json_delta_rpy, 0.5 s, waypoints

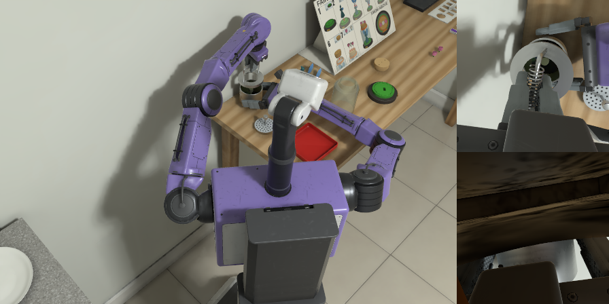R 652 -14 34, 50 80 -34, -85 53 1, 94. L 648 -8 177, 28 0 -96, -78 -59 -23, 14. Base. Camera -689 190 1302, 64 -6 -76, -9 -100 0

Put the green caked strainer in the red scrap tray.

{"right": {"position": {"x": -2.1, "y": -2.4, "z": 19.2}, "rotation": {"roll": 0.0, "pitch": 0.0, "yaw": 0.2}}, "left": {"position": {"x": -120.8, "y": 58.0, "z": 45.1}, "rotation": {"roll": -0.1, "pitch": 0.8, "yaw": -19.0}, "grip": 0.00}}
